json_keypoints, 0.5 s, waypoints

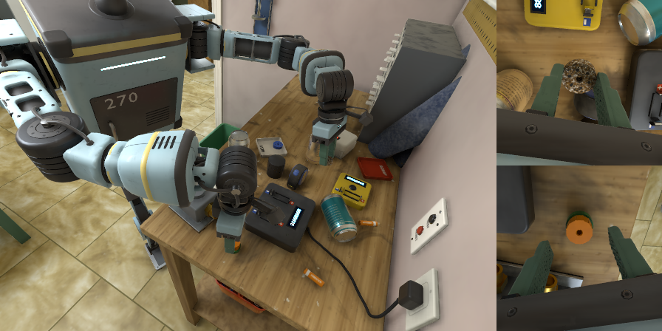R 606 -20 960, -1 0 -100, 61 -79 -1, 62. L 603 328 1012, 22 3 -97, 15 -99 0, 35. Base. Camera 828 -215 1464, -52 51 -69, 65 75 7
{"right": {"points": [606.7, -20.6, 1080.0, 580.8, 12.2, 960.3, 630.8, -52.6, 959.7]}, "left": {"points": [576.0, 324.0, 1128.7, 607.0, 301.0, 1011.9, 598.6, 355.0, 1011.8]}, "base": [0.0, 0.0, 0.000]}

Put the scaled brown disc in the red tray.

{"right": {"points": [606.5, -20.7, 1078.0, 580.8, 12.2, 958.3, 630.8, -52.6, 957.7]}, "left": {"points": [625.6, 418.8, 1106.1, 658.6, 437.7, 991.8, 644.1, 451.9, 991.8]}, "base": [0.3, -0.4, 0.000]}
